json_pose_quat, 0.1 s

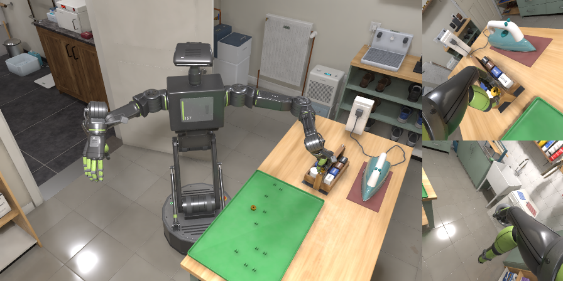R 521 -397 350, 0 0 -100, 99 -16 0, 96, tips 15 -12 123, 21 106 124, 4 106 125, -13 107 122, -28 104 102. L 428 559 139, 1 -2 -100, 47 -88 3, 19, tips 16 -30 124, 24 -65 126, 6 -63 125, -10 -43 56, -22 -42 51. Base. Camera 1485 -104 1256, -76 10 -64, 12 99 0
{"right": {"position": [0.521, -0.397, 0.350], "rotation": [0.001, 0.763, 0.646, 0.000], "gripper": 0.096, "thumb": [0.015, -0.012, 0.123], "index": [0.021, 0.106, 0.124], "middle": [0.004, 0.106, 0.125], "ring": [-0.013, 0.107, 0.122], "little": [-0.028, 0.104, 0.102]}, "left": {"position": [0.428, 0.559, 0.139], "rotation": [0.013, 0.970, 0.241, 0.002], "gripper": 0.019, "thumb": [0.016, -0.030, 0.124], "index": [0.024, -0.065, 0.126], "middle": [0.006, -0.063, 0.125], "ring": [-0.010, -0.043, 0.056], "little": [-0.022, -0.042, 0.051]}, "base": [0.000, 0.000, 0.000]}

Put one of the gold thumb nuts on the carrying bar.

{"left": {"position": [0.427, 0.559, 0.139], "gripper": 0.004, "thumb": [0.016, -0.039, 0.121], "index": [0.023, -0.059, 0.124], "middle": [0.006, -0.059, 0.124], "little": [-0.021, -0.041, 0.051]}}
